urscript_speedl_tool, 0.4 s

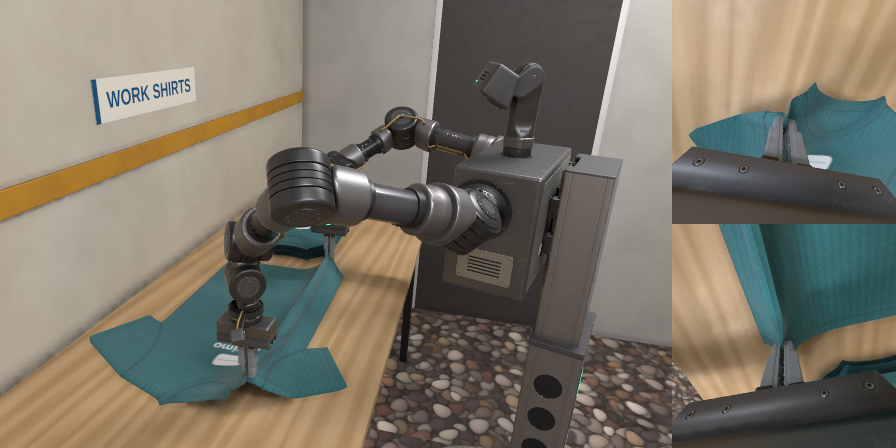R 0 667 1501, 0 100 0, -97 0 26, 4. L -160 666 899, 1 100 0, -97 1 26, 5. Base. Camera 749, 1 35 94, 100 -3 0

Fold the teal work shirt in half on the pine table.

speedl(in_tool([-0.004, 0.057, -0.118, 0.00, 0.00, 0.00]), a=5) # right
rq_move(252) # right
speedl(in_tool([0.000, 0.059, -0.119, 0.00, 0.00, 0.00]), a=5) # left
rq_move(239) # left
set_base([0.000, 0.000, 0.000])
